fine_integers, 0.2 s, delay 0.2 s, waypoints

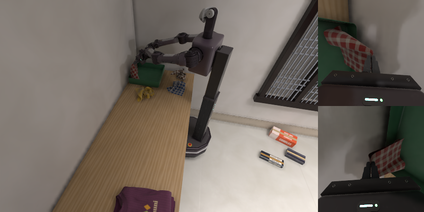R 795 -29 215, 54 61 -58, -59 -21 -78, 2. L 761 54 217, 75 23 -62, 58 21 78, 2. Base. Camera -284 1278 1145, 36 -61 -70, -85 -53 2
79463,-2922,21522,-19101,10813,-2361,242,76099,5427,21663,14180,19800,9419,213,0,0,0

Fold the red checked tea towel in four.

80001,-2743,21011,-18985,10694,-2369,0,76506,5694,21206,14083,19910,9727,0,6,-32,-3
